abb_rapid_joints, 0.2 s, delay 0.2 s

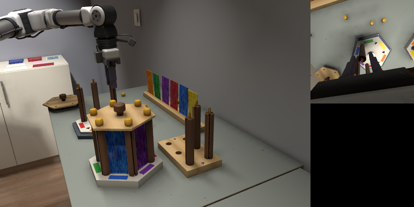R joints -73 96 85 120 82 91 125, 649 93 138, 0 0 -100, 14 -99 0, 38. Torso joints 624. Base. Camera 551 -798 388, 25 90 -35, 96 -29 -5
MoveAbsJ [-73.3,96.2,84.6,119.8,82.1,91.3,125.2], vmax, fine, tool0;
g_MoveTo 38.4;
Set_torso [623.9];
Set_base [0.0,0.0,0.0];

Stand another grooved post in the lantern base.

MoveAbsJ [-69.3,102.0,77.2,114.3,73.9,96.2,122.6], vmax, fine, tool0;
Set_base [-0.1,-0.1,0.0];
